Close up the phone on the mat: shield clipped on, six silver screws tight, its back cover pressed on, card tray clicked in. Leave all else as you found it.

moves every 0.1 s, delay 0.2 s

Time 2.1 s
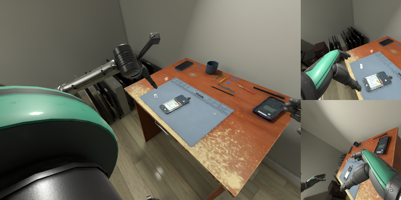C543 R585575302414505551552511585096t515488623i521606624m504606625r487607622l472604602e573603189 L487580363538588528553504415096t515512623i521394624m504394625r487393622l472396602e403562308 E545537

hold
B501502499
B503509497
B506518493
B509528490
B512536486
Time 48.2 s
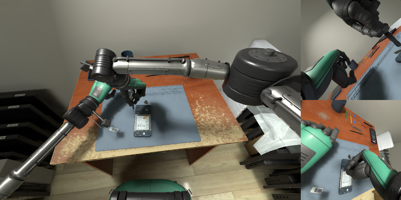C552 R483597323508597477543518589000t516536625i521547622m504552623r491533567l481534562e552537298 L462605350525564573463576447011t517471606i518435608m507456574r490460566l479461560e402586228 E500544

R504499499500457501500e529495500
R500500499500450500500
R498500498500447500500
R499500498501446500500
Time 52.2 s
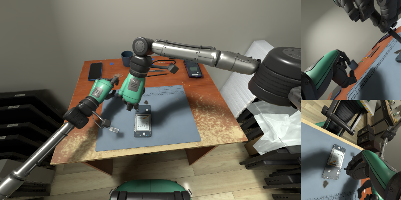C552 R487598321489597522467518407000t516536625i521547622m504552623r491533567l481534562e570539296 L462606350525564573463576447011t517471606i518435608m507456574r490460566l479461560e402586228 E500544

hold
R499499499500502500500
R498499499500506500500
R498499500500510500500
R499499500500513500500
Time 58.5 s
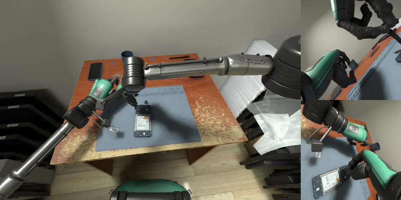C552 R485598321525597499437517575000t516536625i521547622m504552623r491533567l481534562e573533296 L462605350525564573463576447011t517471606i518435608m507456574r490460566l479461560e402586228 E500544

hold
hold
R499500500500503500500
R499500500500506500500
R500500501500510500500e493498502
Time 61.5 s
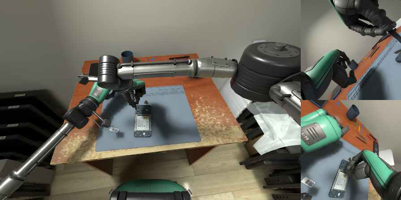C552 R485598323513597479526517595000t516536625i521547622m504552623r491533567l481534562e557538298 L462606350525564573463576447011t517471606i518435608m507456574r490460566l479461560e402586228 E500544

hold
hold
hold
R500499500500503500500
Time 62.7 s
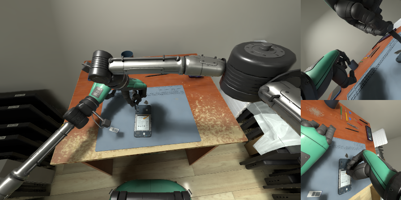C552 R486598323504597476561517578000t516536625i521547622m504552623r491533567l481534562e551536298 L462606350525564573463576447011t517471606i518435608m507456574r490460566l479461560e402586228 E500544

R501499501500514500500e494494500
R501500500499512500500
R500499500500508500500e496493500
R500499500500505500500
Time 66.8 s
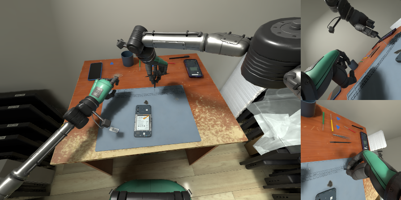C552 R509597357507597476551517584000t516536625i521547622m504552623r491533567l481534562e560528298 L462605350525564573463576447011t517471606i518435608m507456574r490460566l479461560e402586228 E500544

R501505501
R499504500
R499503500
hold
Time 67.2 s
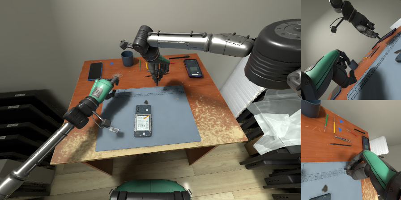C552 R509599358508597476549517585000t516536625i521547622m504552623r491533567l481534562e561529298 L462605350525564573463576447011t517471606i518435608m507456574r490460566l479461560e402586228 E500544

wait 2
R500500499
R499501499
R499502499
R500502500
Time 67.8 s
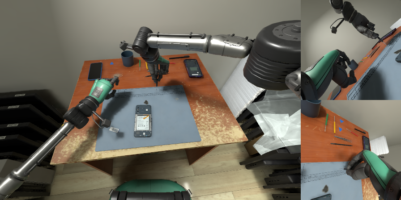C552 R509599358508597476549517585000t516536625i521547622m504552623r491533567l481534562e561529298 L462605350525564573463576447011t517471606i518435608m507456574r490460566l479461560e402586228 E500544

R500502500
hold
R500500500
R501500500
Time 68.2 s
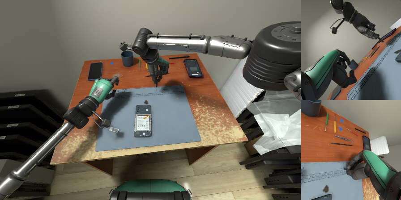C552 R509600358508597476549517585000t516536625i521547622m504552623r491533567l481534562e560530298 L462605350525564573463576447011t517471606i518435608m507456574r490460566l479461560e402586228 E500544

hold
R501499499
hold
R500497500
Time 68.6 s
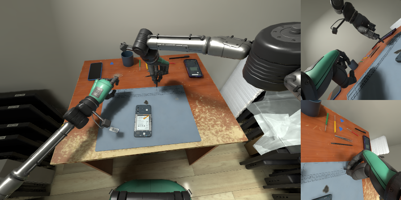C552 R509600357508597476549517585000t516536625i521547622m504552623r491533567l481534562e561530298 L462605350525564573463576447011t517471606i518435608m507456574r490460566l479461560e402586228 E500544

R500496500
R500495500
R500494499
R500494500
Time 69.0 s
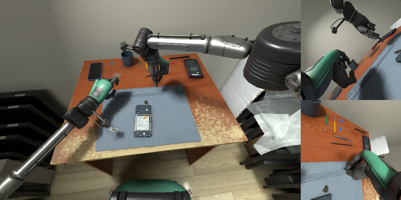C552 R509599358508597476549517585000t516536625i521547622m504552623r491533567l481534562e561529298 L462605350525564573463576447011t517471606i518435608m507456574r490460566l479461560e402586228 E500544

R500496500
hold
hold
hold
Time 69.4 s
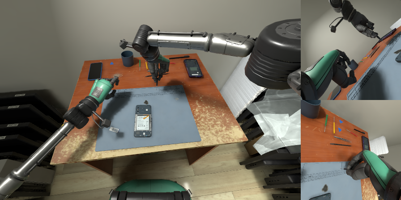C552 R509597358508597476549517585000t516536625i521547622m504552623r491533567l481534562e561528298 L462605350525564573463576447011t517471606i518435608m507456574r490460566l479461560e402586228 E500544

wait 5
R503502500
R505504500
R507505500
R506504500
R505503500
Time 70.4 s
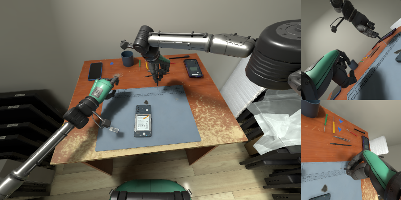C552 R511599358508597476549517585000t516536625i521547622m504552623r491533567l481534562e562529298 L462605350525564573463576447011t517471606i518435608m507456574r490460566l479461560e402586228 E500544

R503502500
R502501500
R502500499
hold
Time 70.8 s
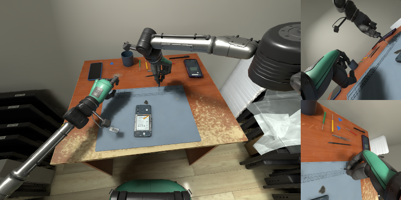C552 R512600358508597476550517585000t516536625i521547622m504552623r491533567l481534562e564529298 L462605350525564573463576447011t517471606i518435608m507456574r490460566l479461560e402586228 E500544

R502499500
hold
hold
R501499500
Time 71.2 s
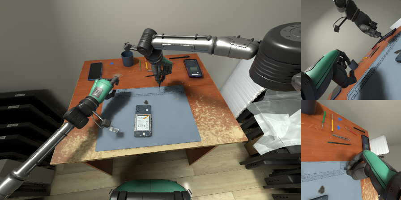C552 R513600357508597476549517585000t516536625i521547622m504552623r491533567l481534562e564529298 L462605350525564573463576447011t517471606i518435608m507456574r490460566l479461560e402586228 E500544

hold
hold
R500498500
R500496500
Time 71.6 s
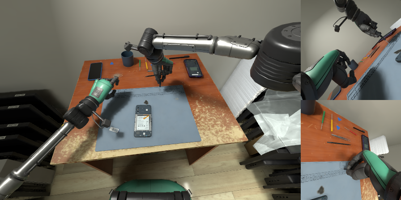C552 R513600358508597476549517585000t516536625i521547622m504552623r491533567l481534562e565529298 L462605350525564573463576447011t517471606i518435608m507456574r490460566l479461560e402586228 E500544

R500495500
hold
hold
hold
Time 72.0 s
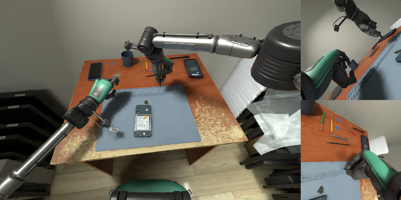C552 R513598358508597476549517585000t516536625i521547622m504552623r491533567l481534562e565529298 L462605350525564573463576447011t517471606i518435608m507456574r490460566l479461560e402586228 E500544

R499501499
R498502499
R498502499
R499502500
hold
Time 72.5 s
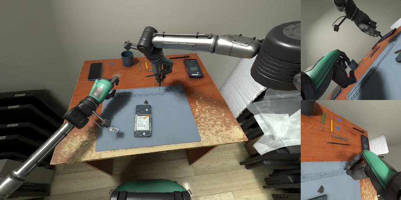C552 R513599357508597476549517585000t516536625i521547622m504552623r491533567l481534562e564529298 L462605350525564573463576447011t517471606i518435608m507456574r490460566l479461560e402586228 E500544

R500501500
R500501500
hold
hold
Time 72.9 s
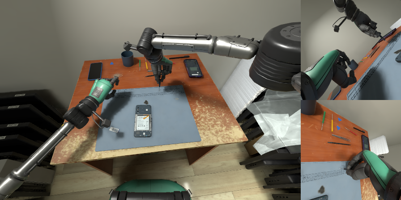C552 R513600357508597476549517585000t516536625i521547622m504552623r491533567l481534562e564529298 L462605350525564573463576447011t517471606i518435608m507456574r490460566l479461560e402586228 E500544

hold
R500499500
R500498500
R500495500
R500494500
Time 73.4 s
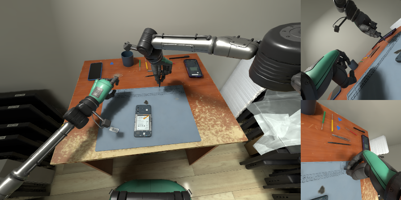C552 R513600358508597476549517585000t516536625i521547622m504552623r491533567l481534562e564529298 L462605350525564573463576447011t517471606i518435608m507456574r490460566l479461560e402586228 E500544

R500494499
R500495499
R500496500
hold
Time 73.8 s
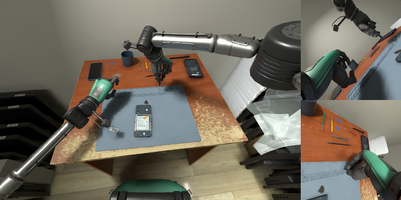C552 R513598357508597476549517585000t516536625i521547622m504552623r491533567l481534562e564529298 L462605350525564573463576447011t517471606i518435608m507456574r490460566l479461560e402586228 E500544

hold
hold
R497499497500490500500e506493499
R492498493500479500500
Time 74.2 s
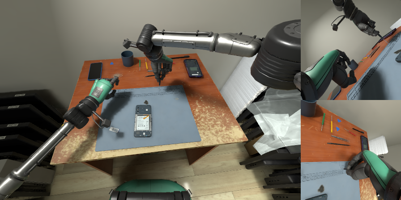C552 R513597358508597476549517585000t516536625i521547622m504552623r491533567l481534562e564528298 L462605350525564573463576447011t517471606i518435608m507456574r490460566l479461560e402586228 E500544

R488498487501465500500
R486499483501456501500
R486500480500451501500e528495494
R485500479500450500500e526495493
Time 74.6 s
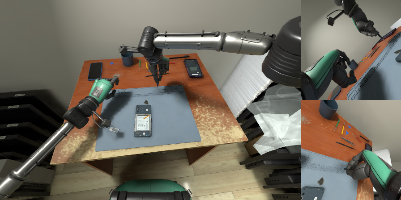C552 R508597352518597483501517599000t516536625i521547622m504552623r491533567l481534562e571526297 L462605350525564573463576447011t517471606i518435608m507456574r490460566l479461560e402586228 E500544

R485499478500449500500e524497493
R486500478500449500500e522500493
R487500478500449500500e518501494
R488500478500450500500e516503494
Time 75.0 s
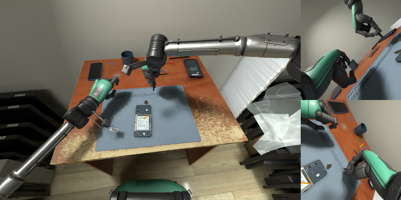C552 R503597345525597497444517581000t516536625i521547622m504552623r491533567l481534562e581525294 L462606350525564573463576447011t517471606i518435608m507456574r490460566l479461560e402586228 E500544

R489500479499450501500e511505496
R489499479499450501500
R490500480499449500500
R490500480500449500500
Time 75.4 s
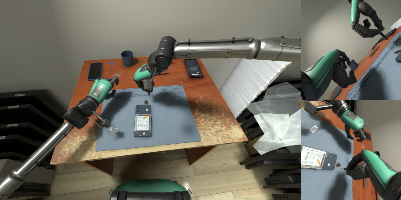C552 R498597337522597514405518525000t516536625i521547622m504552623r491533567l481534562e585526293 L462605350525564573463576447011t517471606i518435608m507456574r490460566l479461560e402586228 E500544

R490500481499449500500
R491500482499450500500e486514505
R491500483499449500500e480511506
R490500483500449500500e475509507
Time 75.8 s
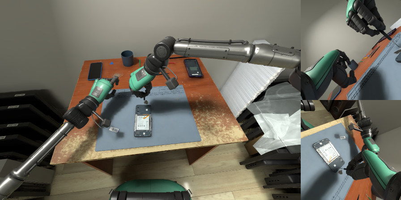C552 R493597329506597525415518450000t516536625i521547622m504552623r491533567l481534562e583532293 L462605350525564573463576447011t517471606i518435608m507456574r490460566l479461560e402586228 E500544

R489499483500449501500e471507508
R489500484500451500500e468505508
R491500488500459500500e471503506
R493499492500470500500e477501504
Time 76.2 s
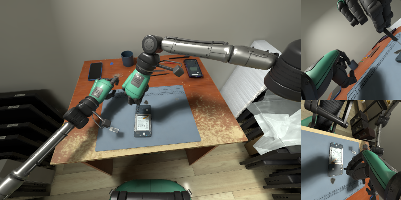C552 R489597323490597523459518410000t516536625i521547622m504552623r491533567l481534562e572535296 L462606350525564573463576446011t517471606i518435608m507456574r490460566l479461560e402586228 E500544

R497500495500487500500
R499502498500501500500
R500502500500510500500
R500501499500512500500
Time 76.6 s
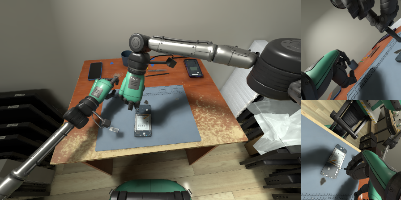C552 R487597321485597520482517403000t516536625i521547622m504552623r491533567l481534562e567535297 L462605350525564573463576447011t517471606i518435608m507456574r490460566l479461560e402586228 E500544

R499500499500511500500
R500500499500509500500
R500500500
hold
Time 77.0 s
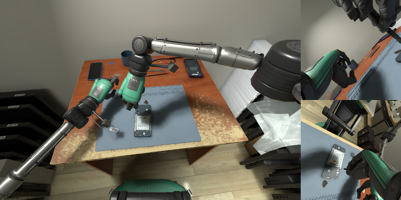C552 R487597320488597522467517407000t516536625i521547622m504552623r491533567l481534562e570536297 L462605350525564573463576447011t517471606i518435608m507456574r490460566l479461560e402586228 E500544

R499500500500500500500
hold
hold
hold
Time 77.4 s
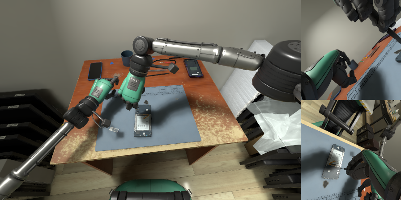C552 R487597321488597522466517408000t516536625i521547622m504552623r491533567l481534562e570536297 L462605350525564573463576447011t517471606i518435608m507456574r490460566l479461560e402586228 E500544

hold
hold
hold
hold
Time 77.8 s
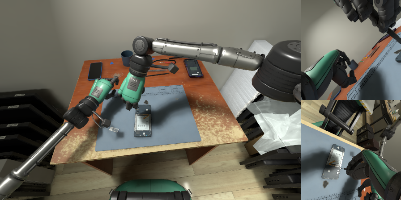C552 R487597321488597522466517407000t516536625i521547622m504552623r491533567l481534562e570536297 L462605350525564573463576447011t517471606i518435608m507456574r490460566l479461560e402586228 E500544

hold
hold
hold
hold
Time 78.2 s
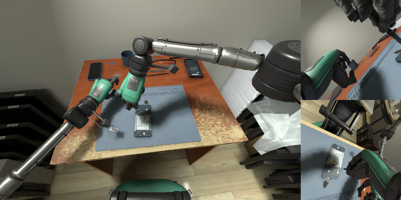C552 R487597321488597522466517407000t516536625i521547622m504552623r491533567l481534562e570536297 L462605350525564573463576447011t517471606i518435608m507456574r490460566l479461560e402586228 E500544

hold
hold
hold
hold
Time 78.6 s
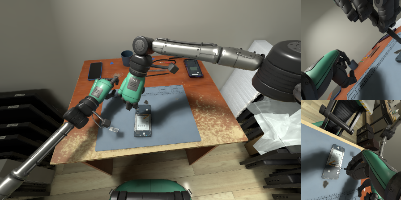C552 R487597321488597522466517407000t516536625i521547622m504552623r491533567l481534562e570536297 L462605350525564573463576447011t517471606i518435608m507456574r490460566l479461560e402586228 E500544

hold
hold
hold
hold
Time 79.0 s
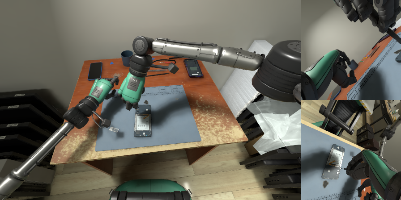C552 R487597321488597522466517407000t516536625i521547622m504552623r491533567l481534562e570536297 L462605350525564573463576447011t517471606i518435608m507456574r490460566l479461560e402586228 E500544

hold
hold
hold
hold
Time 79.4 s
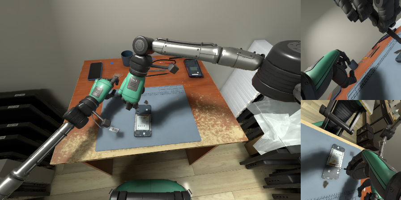C552 R487597321488597522466517407000t516536625i521547622m504552623r491533567l481534562e570536297 L462605350525564573463576447011t517471606i518435608m507456574r490460566l479461560e402586228 E500544

hold
hold
hold
hold
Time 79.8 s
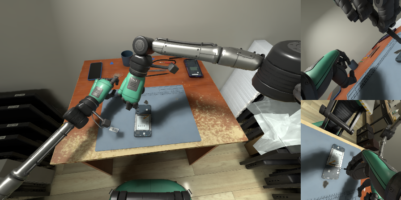C552 R487597321488597522466517407000t516536625i521547622m504552623r491533567l481534562e570536297 L462605350525564573463576447011t517471606i518435608m507456574r490460566l479461560e402586228 E500544

hold
hold
hold
hold
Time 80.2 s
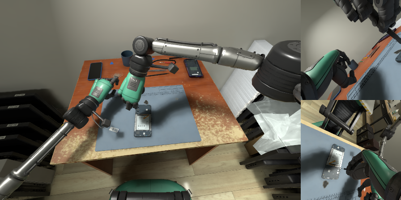C552 R487597321488597522466517407000t516536625i521547622m504552623r491533567l481534562e570536297 L462605350525564573463576447011t517471606i518435608m507456574r490460566l479461560e402586228 E500544

hold
hold
hold
hold
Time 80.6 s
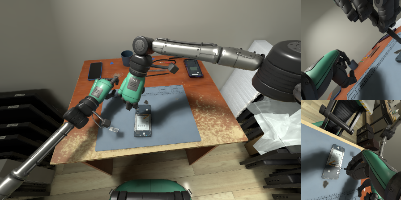C552 R487597321488597522466517407000t516536625i521547622m504552623r491533567l481534562e570536297 L462605350525564573463576447011t517471606i518435608m507456574r490460566l479461560e402586228 E500544

hold
hold
hold
hold
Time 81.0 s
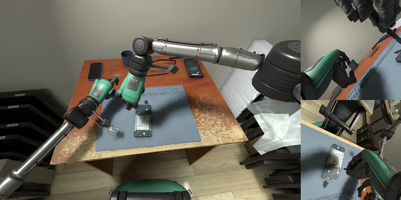C552 R487597321488597522466517407000t516536625i521547622m504552623r491533567l481534562e570536297 L462605350525564573463576447011t517471606i518435608m507456574r490460566l479461560e402586228 E500544

hold
hold
hold
hold
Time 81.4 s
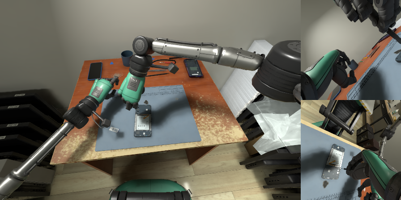C552 R487597321488597522466517407000t516536625i521547622m504552623r491533567l481534562e570536297 L462605350525564573463576447011t517471606i518435608m507456574r490460566l479461560e402586228 E500544

hold
hold
hold
hold
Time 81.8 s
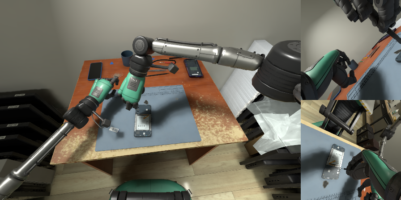C552 R487597321488597522466517407000t516536625i521547622m504552623r491533567l481534562e570536297 L462605350525564573463576447011t517471606i518435608m507456574r490460566l479461560e402586228 E500544

hold
hold
hold
hold
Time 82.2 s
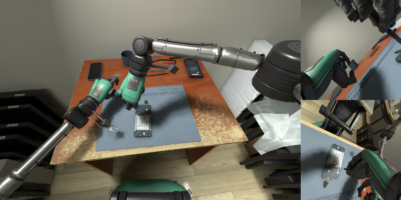C552 R487597321488597522466517407000t516536625i521547622m504552623r491533567l481534562e570536297 L462605350525564573463576447011t517471606i518435608m507456574r490460566l479461560e402586228 E500544

hold
hold
hold
hold
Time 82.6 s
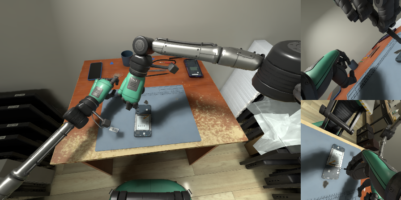C552 R487597321488597522466517407000t516536625i521547622m504552623r491533567l481534562e570536297 L462605350525564573463576447011t517471606i518435608m507456574r490460566l479461560e402586228 E500544

hold
hold
hold
hold
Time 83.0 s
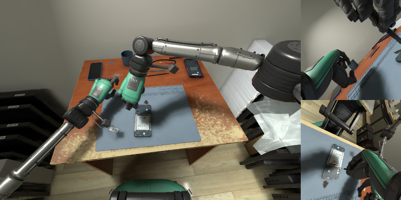C552 R487597321488597522466517407000t516536625i521547622m504552623r491533567l481534562e570536297 L462605350525564573463576447011t517471606i518435608m507456574r490460566l479461560e402586228 E500544

hold
hold
hold
hold
